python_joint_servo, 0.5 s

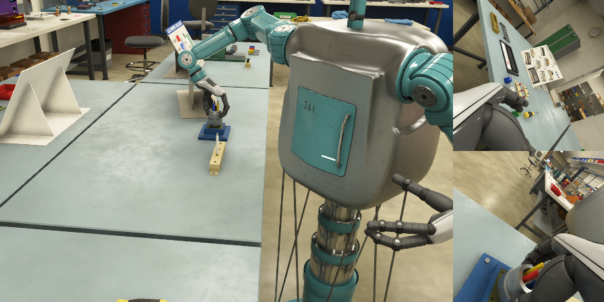R joints 79 116 -105 93 113 -94 -155, 77 -579 85, 0 0 -100, -58 81 0, 40, tips 15 19 124, 24 73 125, 6 74 125. L joints -24 24 53 127 105 -68 57, 332 354 249, 36 -93 5, -87 -32 38, 96, tips 15 12 123, 21 -106 124, 4 -106 125. Torso joints 363. Base. Camera 913 716 619, -52 -75 -41, -83 56 2
right.servo_j([1.378, 2.030, -1.837, 1.625, 1.972, -1.636, -2.711])
right.gripper.move(0.040)
right.move_thumb(0.015, 0.019, 0.124)
right.move_index(0.024, 0.073, 0.125)
right.move_middle(0.006, 0.074, 0.125)
left.servo_j([-0.412, 0.412, 0.922, 2.220, 1.839, -1.180, 0.999])
left.gripper.move(0.096)
left.move_thumb(0.015, 0.012, 0.123)
left.move_index(0.021, -0.106, 0.124)
left.move_middle(0.004, -0.106, 0.125)
torso.move(0.363)
base.move(0.000, 0.000, 0.000)

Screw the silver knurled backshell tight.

right.servo_j([1.485, 2.250, -1.950, 1.560, 2.342, -1.324, -2.086])
right.gripper.move(0.025)
right.move_thumb(0.017, 0.037, 0.120)
right.move_index(0.023, 0.064, 0.124)
right.move_middle(0.006, 0.066, 0.123)
